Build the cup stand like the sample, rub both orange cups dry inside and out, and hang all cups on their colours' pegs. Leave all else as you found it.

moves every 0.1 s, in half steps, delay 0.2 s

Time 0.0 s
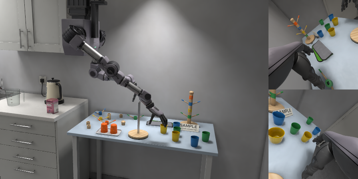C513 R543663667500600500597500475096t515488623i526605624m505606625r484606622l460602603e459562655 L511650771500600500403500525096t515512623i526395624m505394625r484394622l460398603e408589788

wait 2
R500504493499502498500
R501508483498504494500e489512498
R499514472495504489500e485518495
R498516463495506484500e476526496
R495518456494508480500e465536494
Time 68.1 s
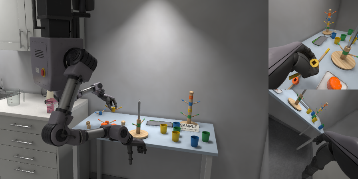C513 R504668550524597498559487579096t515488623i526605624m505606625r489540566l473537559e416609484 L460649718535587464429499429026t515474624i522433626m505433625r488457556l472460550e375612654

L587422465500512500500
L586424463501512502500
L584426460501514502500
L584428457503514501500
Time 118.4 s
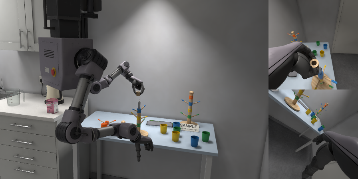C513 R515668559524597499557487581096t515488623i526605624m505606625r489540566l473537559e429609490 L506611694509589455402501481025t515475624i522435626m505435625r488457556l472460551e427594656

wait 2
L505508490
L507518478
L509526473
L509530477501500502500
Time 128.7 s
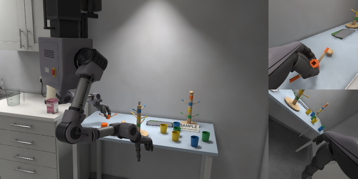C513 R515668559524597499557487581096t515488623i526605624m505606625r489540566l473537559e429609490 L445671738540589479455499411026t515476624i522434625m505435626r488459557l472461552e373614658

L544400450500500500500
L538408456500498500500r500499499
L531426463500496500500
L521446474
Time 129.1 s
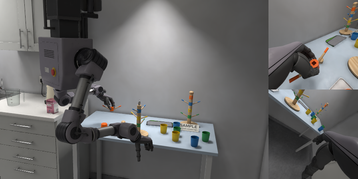C513 R515668559524597499557487581096t515488623i526605624m505606625r489540566l473537559e429609490 L454650728540589479455499411026t515475624i522434625m505435626r488458556l472460551e373616652

L512464482502498499500
L506482491
hold
hold
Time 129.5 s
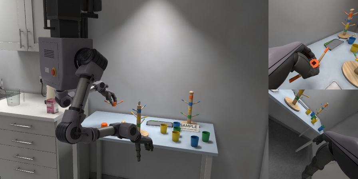C513 R515668559524597499557487581096t515488623i526605624m505606625r489540566l473537559e429609490 L457642724541589481457500410026t515475624i522434625m505435626r488457556l472460551e376617650

hold
B501499499
B508495496
B521489490
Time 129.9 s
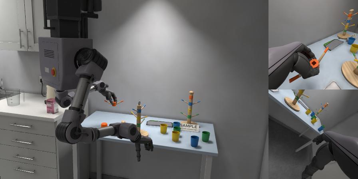C513 R515668559524597499557487581096t515488623i526605624m505606625r489540566l473537559e429609490 L457642724541589481457500410026t515475624i522434625m505435626r488457556l472460551e376617650

L506498501 B535481483
B544476478
B546475477
B540479480
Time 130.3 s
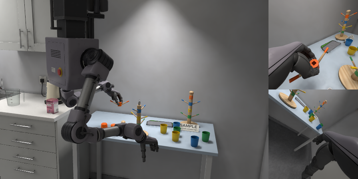C513 R528668557524597498560487579096t515488623i526605624m505606625r489540566l473537559e439609492 L477642725540589479453500412026t515475624i522434625m505435626r488457556l472460551e393617654

B528485486
B513493493
hold
hold
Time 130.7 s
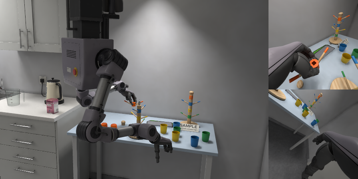C513 R543668555524597497564487576096t515488623i526605624m505606625r489540566l473537559e450609494 L499642725539589477449500414026t515475624i522434625m505435626r488457556l472460551e411617658

hold
hold
Li500504499m500509496
hold
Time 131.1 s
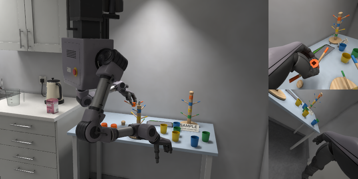C513 R541668555524597497564487576096t515488623i526605624m505606625r489540566l473537559e449609494 L498642725539589477449500414026t515475624i522434625m505435626r488457556l472460551e410617658

hold
L506476484497508499500
L513450465497516499500
L518428450497524499500
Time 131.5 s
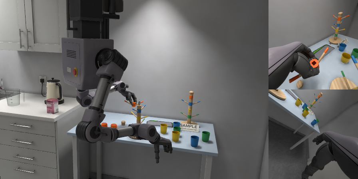C513 R541668555524597497564487576096t515488623i526605624m505606625r489540566l473537559e449609494 L498640724539589476447500415026t516475624i522434625m505435625r488457556l472460551e410617658

L521420436496530501500
L522414424497538499500
L522414416500542500500
L517428420500542500500
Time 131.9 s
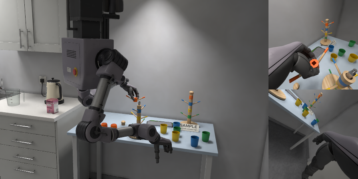C513 R541668555524597497564487576096t515488623i526605624m505606625r489540566l473537559e449609494 L502624711533588467431499428026t516475624i522434625m505435625r488457556l472460551e414617659

L514442429502538499500
L510460446502530499500
L508476464501520502500
L504488481500512500500t500488497
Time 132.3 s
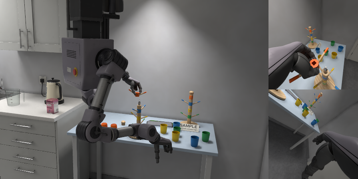C513 R541668555524597497564487576096t515488623i526605624m505606625r489540566l473537559e449609494 L505612696524589462415500447026t516475624i522434625m505435625r488457556l472460551e422616658

L503494493
hold
L500500500
hold
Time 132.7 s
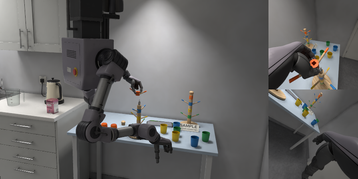C513 R541668555524597497564487576096t515488623i526605624m505606625r489540566l473537559e449609494 L505610694522589460412500452026t515476624i522434625m505435625r488457556l472460551e424616658

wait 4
L498500501
hold
hold
hold
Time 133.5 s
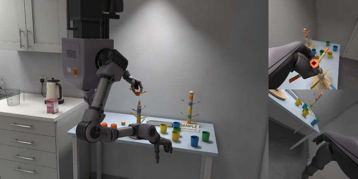C513 R541668555524597497564487576096t515488623i526605624m505606625r489540566l473537559e450609494 L505611694522589460412500452026t515476624i522434625m505435625r488457556l472460551e423616658

L508508490501502502500
L513516480501504502500
L515526476500504500500
L513530480500504500500
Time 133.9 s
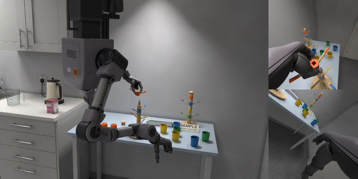C513 R541668555524597497564487576096t515488623i526605624m505606625r489540566l473537559e449609494 L506612693521589461412500453026t515476624i522434625m505435625r488457556l472460551e426616655

L508532487
L506530494
L500532500
L500532500
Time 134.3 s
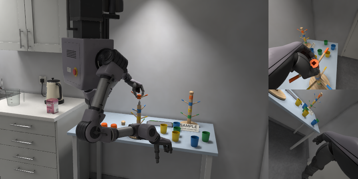C513 R542668555524597497564487576096t515488623i526605624m505606625r489540566l473537559e449609494 L508618689520589460411500455026t515476624i522434625m505435625r488457556l472460551e427618649

L500530500
L500526500
L497522499
L497516499
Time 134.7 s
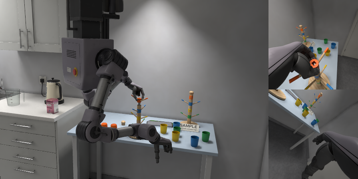C513 R542668555524597497564487576096t515488623i526605624m505606625r489540566l473537559e449609494 L508624689520589460411500455026t515475624i522434625m505435625r488457556l472460551e425619648

hold
hold
hold
L497506499
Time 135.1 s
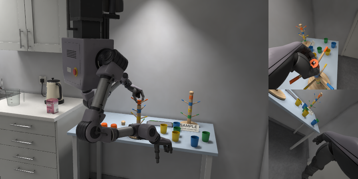C513 R542668555524597497564487576096t515488623i526605624m505606625r489540566l473537559e450609494 L508626689521589460411500455025t515475624i522434625m505435625r488457556l472460551e424619647

L497510499
L497510499
L498508501
L498506501
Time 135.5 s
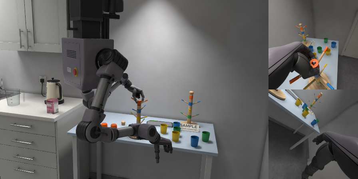C513 R542668555524597497564487576096t515488623i526605624m505606625r489540566l473537559e450609494 L508628689521589460411500455025t516475624i522434625m505435625r488457556l472460551e424619646

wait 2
Lt499492498i500503499m500507497
Lt500497500i500501500m500503499
Lt500501500i500499500m500499500
hold
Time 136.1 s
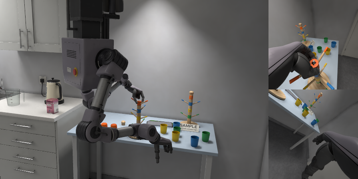C513 R542668555524597497564487576096t515488623i526605624m505606625r489540566l473537559e450609494 L508628689520589460411500455026t516475624i522434625m505434625r488457556l472460551e424619646

Lt500501500i500499500m500499500
Lt500501500i500499500
Lt500503500i500497500m500497500
Lt500506500i501493500m500491500r500501503l500501502
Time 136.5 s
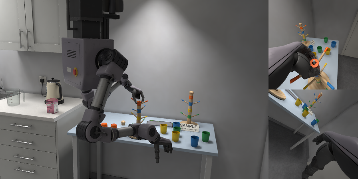C513 R541668555524597497564487576096t515488623i526605624m505606625r489540566l473537559e450609494 L508628689520589460411500455030t516477624i522432625m505433625r488457556l472460551e423619646

Lt500509500i501490500m500489500r500501505l500501504
Lt499509500i501490500m500489500r500501505l500501504
Li501493500r500501506l500501505
Lr500501505l500501504
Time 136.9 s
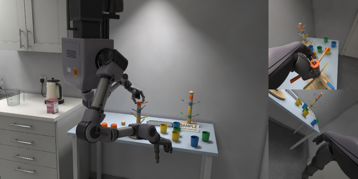C513 R541668555524597497564487576096t515488623i526605624m505606625r489540566l473537559e450609494 L508628689520589460411500455048t516485624i523423625m505422625r488458560l473461555e423619646

Lt500501500r500501504l500501504
Lr500501503
hold
L495490510
L490478525
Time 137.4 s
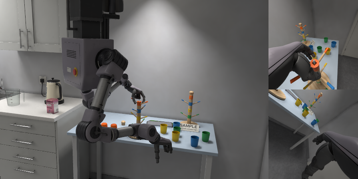C513 R541668555524597497564487576096t515488623i526605624m505606625r489540566l473537559e450609494 L508628689520589460411500455054t515488624i524419625m505419625r489460566l473462559e423619646

L486464545502496503500
L488458555502494506500
L491462568505488511500
L492476576505482516500
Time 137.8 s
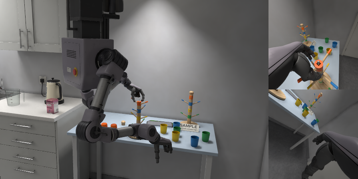C513 R541668555524597497564487576096t515488623i526605624m505606625r489540566l473537559e450609494 L506623695520590461412499453054t515488624i524419625m505419625r489460566l473462560e422617656

L487504580506478517500
L480532580508476519500
L470562572508478519500
L465584561508480519500
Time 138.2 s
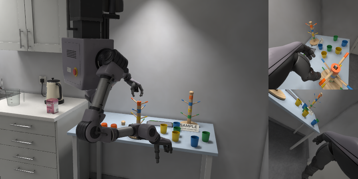C513 R542668555524597497564487576096t515488623i526605624m505606625r489540566l473537559e450609494 L503621711514593466419492442054t515488624i524419625m505419625r489460566l473462560e425612665

L458598553509484518500
L455604548511486517500
L451604546510488515500
L450602544510492515500
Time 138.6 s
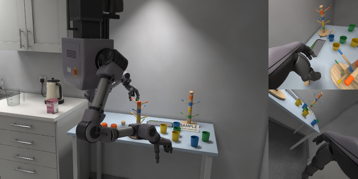C513 R542668555524597497564487576096t515488623i526605624m505606625r489540566l473537559e450609494 L496638724506596473429485431054t515488624i524419625m505419625r489460566l473462560e421613665

L448600548511492517500
L449594550510494520500
L454582547509496518500
L463566538509496513500
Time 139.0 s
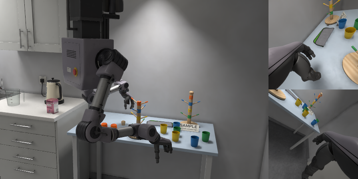C513 R541668555524597497564487576096t515488623i526605624m505606625r489540566l473537559e450609494 L485658735496598479436481426054t515488624i524419625m505419625r489460566l473462560e419613665

L474546529507498510500
L483528518504498507500
L493514512
L496508505
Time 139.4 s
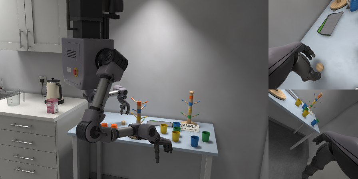C513 R541668555524597497564487576096t515488623i526605624m505606625r489540566l473537559e449609494 L477671742488598483439479424054t515488624i524419625m505419625r489460566l473462560e420611667

hold
hold
hold
L501516502500496500500
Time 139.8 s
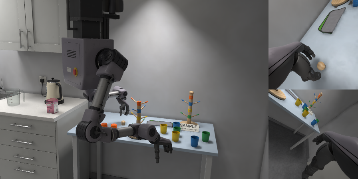C513 R541668555524597497564487576096t515488623i526605624m505606625r489540566l473537559e449609494 L477672743487598483440479423054t515488624i524419625m505419625r489460566l473462560e421611668

L502532503500492500500
L501546502500490500500
L503550501500490500500
L500548500
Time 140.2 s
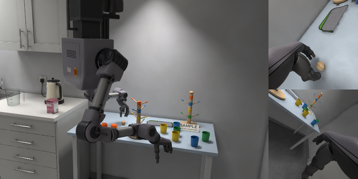C513 R542668555524597497564487576096t515488623i526605624m505606625r489540566l473537559e449609494 L477678744488598483443479420054t515488624i524419625m505419625r489460566l473462560e423611668

L500542500502496499500
L496530498
L498518497500498500500
hold
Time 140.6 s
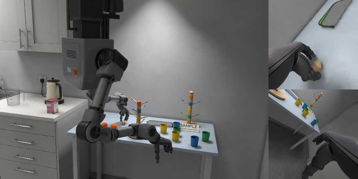C513 R541668555524597497564487576096t515488623i526605624m505606625r489540566l473537559e449609494 L477686744489598482446479419054t515488624i524419625m505419625r489460566l473462560e426610668

hold
hold
hold
L500502500t500496500i500503500m500504500
L500504500t500495500i500505500m500505500
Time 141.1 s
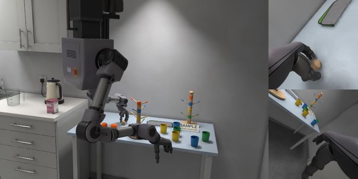C513 R541668555524597497564487576096t515488623i526605624m505606625r489540566l473537559e449609494 L477687743489598482446479418054t515488624i524419625m505419625r489460566l473462560e427610668

L500504500t500495500m500505500
L499504498t500496500i500505500m500505500
L499504498t500496500i500505500m500505500
L499504498t500496500i500505500m500505500
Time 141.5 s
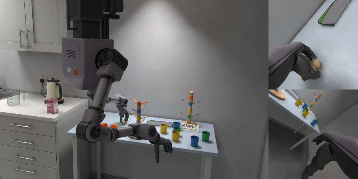C513 R541668555524597497564487576096t515488623i526605624m505606625r489540566l473537559e450609494 L477688743489598482446479418044t515483624i523424625m505424625r489460566l473462560e427610668

L500504500t500496500i500505500m500505500
Lt500496500i500505500m500505500
L500502500t500499500i500505500m500505500
Lt500498500i500501500m500501500
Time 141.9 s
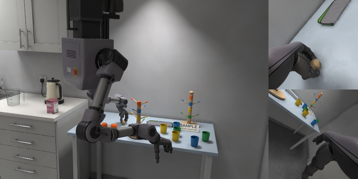C513 R542668555524597497564487576096t515488623i526605624m505606625r489540566l473537559e450609494 L477689743489598482446479418035t515480625i523430625m505431626r489460566l473462560e427610668

Lt500493499i500501500m500502499r500500499l500500499
Lt501487497i500503499m500503498r500500497l500500497
L500496500t501487497i500504499m500504498
L498474501500496500500t501487497i499507498m500506498r500500497
L501444504498492501500m500507498r500500497l500500498
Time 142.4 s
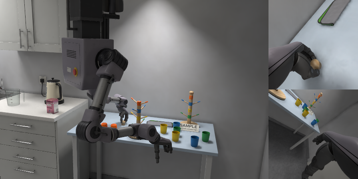C513 R541668555524597497564487576096t515488623i526605624m505606625r489540566l473537559e450609494 L477689743489598482446479418033t515478624i523430625m505430625r489460564l473462557e427610668

L499420510497482502500t501489498l500500498
L499410513493470504500r500500497l500500498
L495406518491456504500t501488498r500500497l500500498
L493406522491448504500
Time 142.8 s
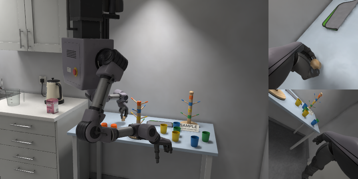C513 R541668555524597497564487576096t515488623i526605624m505606625r489540566l473537559e450609494 L476674744490597479457476413032t515478624i522431625m505431625r489460561l473462555e424611668

L491418520493450504500r500499497l500499498
L494430516494454506500
L493452512496466505500
L495468508497478502500r500499499l500499498
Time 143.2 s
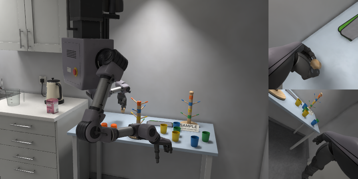C513 R541668555524597497564487576096t515488623i526605624m505606625r489540566l473537559e450609494 L475657748496596471490471405032t515478624i522431625m505431625r488459557l473462553e426607672

L497484502498490501500
hold
L501500502r500498499l500499499
hold
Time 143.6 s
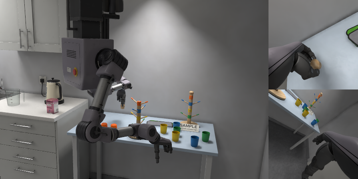C513 R541668555524597497564487576096t515488623i526605624m505606625r489540566l473537559e450609494 L474653749498595470501470405032t515478624i522431625m505431625r488458556l472461551e427606673

hold
L500498500
R500492500e500492500 L500492500e500492500
R500480500e500480500 L500480500e500480500
R500466500e500466500 L500466500e500466500
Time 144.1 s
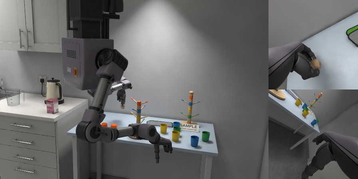C513 R541668555524597497564487576096t515488623i526605624m505606625r489540566l473537559e450608494 L474653749498595470500470405032t515478624i522431625m505431625r488457555l472460550e427606673

R500454500e501458497 L500454500e500458500
R500446500e501454494 L500446500e498456501
R500450500e501456497 L500450500e498456501
R500458500e500458500 L500458500e500458500
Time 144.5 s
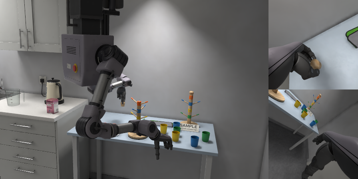C513 R541660555524597497564487576096t515488623i526605624m505606625r489540566l473537559e450600493 L474645749498595470500470405032t515478624i522431625m505431625r488457555l472460550e427598674

R500460500e500458500 L500460500e500458500
R500458500e500458500 L500458500e500458500
R500458500e500458500 L500458500e500458500
R500458500e500458500 L500458500e500458500
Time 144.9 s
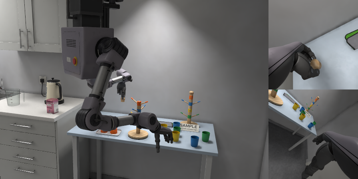C513 R541651555524597497564487576096t515488623i526605624m505606625r489540566l473537559e450591493 L474635749498595470500470405032t515478624i522431625m505431625r488457555l472460550e427589674

R500458500e500458500 L500458500e500458500
R500460500e500458500 L500460500e500458500
R500462500e501458502 L500460500e500458500
R500466500e501460504 L500466500e501458497
